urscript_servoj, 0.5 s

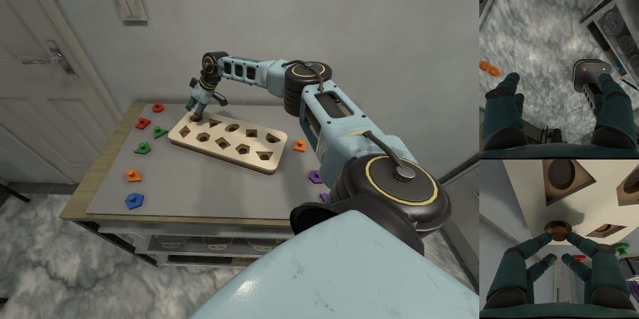R joints 86 45 -95 52 -73 54 63, 681 -350 85, 43 25 -87, -48 88 1, 19, tips 18 -17 131, 19 18 131, -19 11 129, -19 -13 129. L joints 148 87 -127 109 -80 109 -67, 382 422 246, 0 0 -100, 0 -100 0, 112, tips 19 66 131, 19 -66 131, -19 -66 131, -19 66 131. Torso joints 673. Base. Head -43 51. Camera 110 -51 547, 46 -43 -78, -68 -73 0
servoj([1.4930, 0.7936, -1.6626, 0.9106, -1.2822, 0.9499, 1.0949]) # right
rq_move(211) # right
set_thumb([0.018, -0.017, 0.131]) # right
set_index([0.019, 0.018, 0.131]) # right
set_middle([-0.019, 0.011, 0.129]) # right
set_ring([-0.019, -0.013, 0.129]) # right
servoj([2.5905, 1.5123, -2.2224, 1.9073, -1.3964, 1.8980, -1.1656]) # left
rq_move(0) # left
set_thumb([0.019, 0.066, 0.131]) # left
set_index([0.019, -0.066, 0.131]) # left
set_middle([-0.019, -0.066, 0.131]) # left
set_ring([-0.019, 0.066, 0.131]) # left
set_torso([0.673])
set_base([0.000, 0.000, 0.0000])
set_head([-0.7528, 0.8919])

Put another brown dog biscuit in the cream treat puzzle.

servoj([1.4884, 0.7111, -1.6742, 0.8260, -1.3109, 0.9146, 1.1667]) # right
rq_move(245) # right
set_thumb([0.018, -0.014, 0.130]) # right
set_index([0.019, 0.011, 0.129]) # right
set_middle([-0.019, 0.012, 0.129]) # right
set_ring([-0.019, -0.014, 0.129]) # right
servoj([2.5906, 1.5129, -2.2223, 1.9064, -1.3957, 1.8984, -1.1664]) # left
set_base([0.000, 0.000, 0.0005])
